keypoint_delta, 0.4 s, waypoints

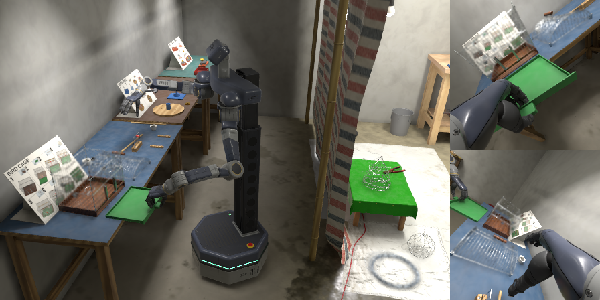R -581 926 2288, -19 91 -38, -41 -42 -81, 96, tips 15 -12 123, 21 106 124, 4 106 125, -13 107 122, -28 104 102. L -345 1157 1660, -13 98 14, 94 16 -29, 22, tips 15 -27 124, 20 -64 126, 4 -64 125, -13 -64 120, -28 -61 109. Base. Camera 1185, 0 46 89, 100 1 0

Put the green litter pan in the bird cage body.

R500500500t500500500m500500500 L510499496486498506514503497t503474491i501518494m500505498r500502500l500500500 B500500500
